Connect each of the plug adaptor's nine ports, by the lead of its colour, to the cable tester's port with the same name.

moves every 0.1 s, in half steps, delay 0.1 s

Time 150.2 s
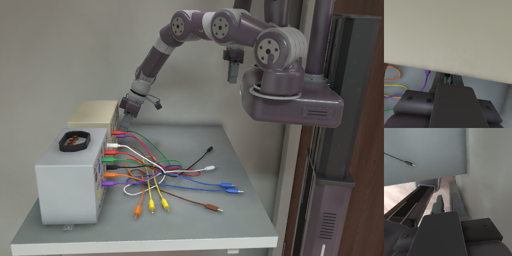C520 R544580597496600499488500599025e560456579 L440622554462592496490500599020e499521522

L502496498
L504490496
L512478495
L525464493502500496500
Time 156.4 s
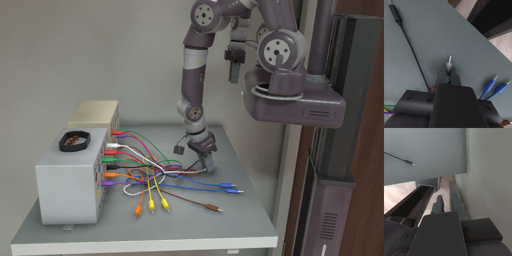C520 R545580596496600499488500599025e560456579 L519634507530593519556499417012e513512490

hold
L500492502
L496476502500500500500
L473456513498500502500e504460502
L446442526495498507500e503452510
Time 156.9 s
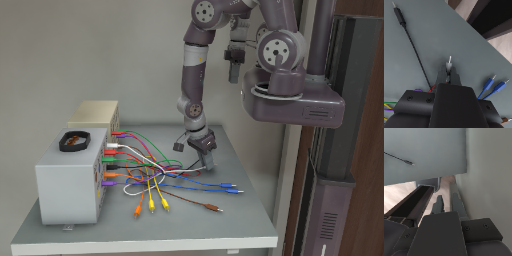C520 R544580597496600499488500599025e560456579 L517629508529594519556500417012e514507490

L433432533489488513500
L430430538484474518500
L439440535482456518500
L452454525482442518500
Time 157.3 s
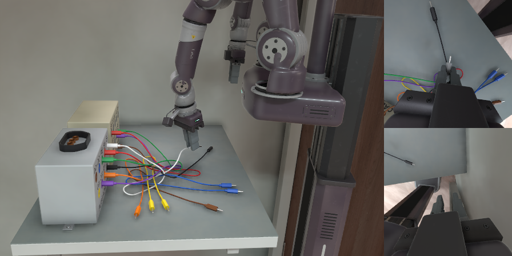C520 R544580597496600499488500599025e559456580 L502616516515598513571498429012e515494495

L469466513482436516500
L480474504481434512500
L489480495483434508500
L495484490484432504500
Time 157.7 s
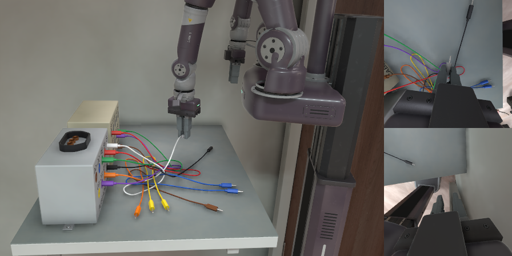C520 R544580597496600499488500599025e559456580 L497610518502600504593499464012e514487500

L497488488486432501500
L493488489488432501500
L487490495490430499500
L480492504492430499500
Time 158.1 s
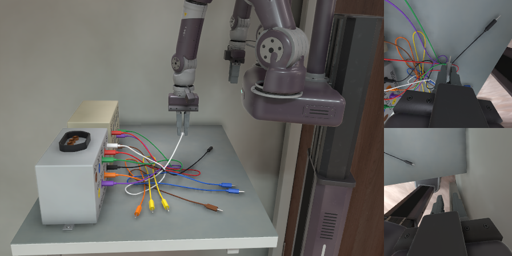C520 R544580597496600499488500599025e559456580 L495607516502600494598499520012e513484504

L473494509496432498500
L465494514498432500500
L463498516500432500500
L464498518502432502500
